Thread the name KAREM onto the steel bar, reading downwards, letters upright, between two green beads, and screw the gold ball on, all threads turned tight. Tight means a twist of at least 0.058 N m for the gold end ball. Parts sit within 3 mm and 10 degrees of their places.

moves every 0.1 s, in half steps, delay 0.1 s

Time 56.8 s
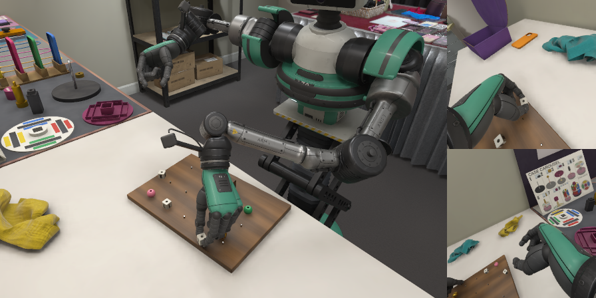C535 R455586451505557418400500494018t515524624i515570625m507543575r490540566l479539560e478575576 L488630362470594484452500588003t515465624i516438625m506456572r490460563l479461557e573607396

L512448527500530500500m500500497l500500498
L516444539500534500500m500500497r500500497l500500498
L518444549500536500500
L521446553500538500500m500500497r500499497l500499498
L520448554500538500500e525490482
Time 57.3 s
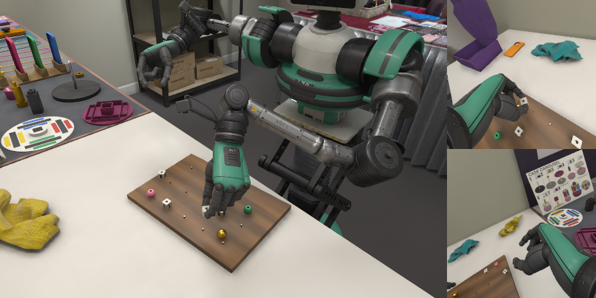C535 R455586451505557418400500493018t515524624i515570625m507543575r490540566l479539560e478576576 L491617371466594493478500597003t515465624i516438625m507456568r490460559l479461554e580605391

L519450556500536500500t501490497m500500497l500499498e520488485
L517452557500536500500m500500497r499499499e514488488
L517454557501538498500
L515454556501538498500
L513458556500538500500m500499499r500499499l500499499e509480489
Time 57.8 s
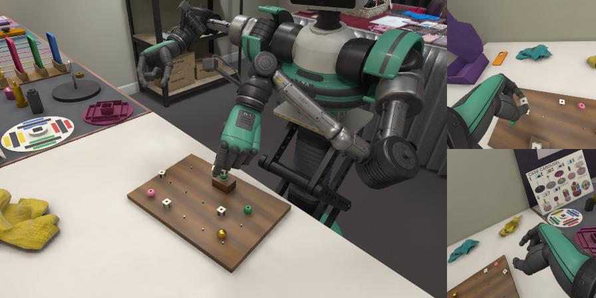C535 R455586451505557418400500493018t515524624i515570625m507543575r490540566l479539560e478576576 L496603386466594504512500599003t515465624i516438625m507456563r490459557l478459552e585603387

L511462555500538500500e519466480
L511468550500536500500e522460479
L509474545500536500500e517474486
L508484538500534500500e514492493
L505496528502530501500
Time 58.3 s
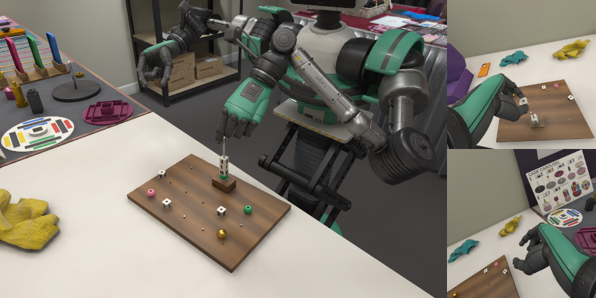C535 R455586451505557418400500493018t515524624i515570625m507543575r490540566l479539560e478575576 L499594401469594515545500589003t515465624i516438625m507455562r490458556l478458551e589596383

L503502519502526501500
L501504509500516500500
hold
hold
L500502500502494501500
